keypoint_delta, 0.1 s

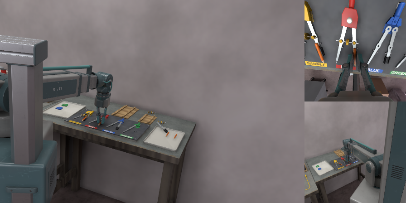R -203 568 1304, 0 100 0, 99 0 -13, 11. Base. Camera 607, 4 31 95, 99 -13 0

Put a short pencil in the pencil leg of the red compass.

R499498500 B500500500
